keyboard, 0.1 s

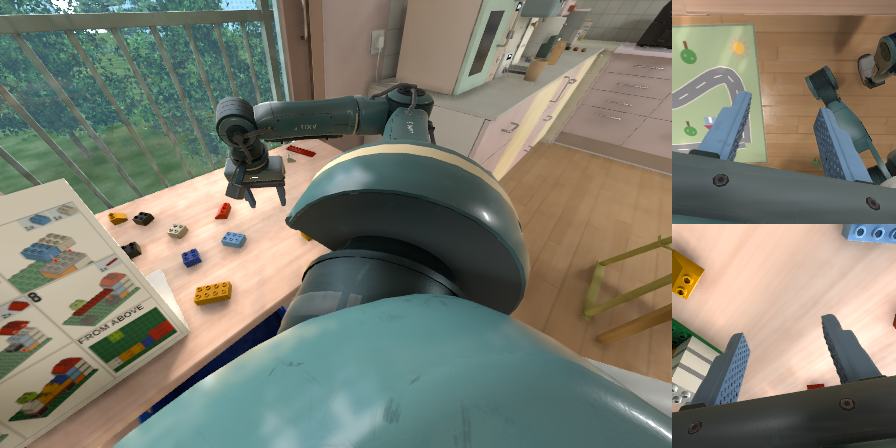R -166 347 427, -1 98 22, -99 1 -10, 62. L -404 215 -140, -1 100 0, 87 1 50, 54. Base. Head -71 45. Camera 436, 0 71 71, 100 0 0

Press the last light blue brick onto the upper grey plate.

R> a15 f5 s9 k3 e3
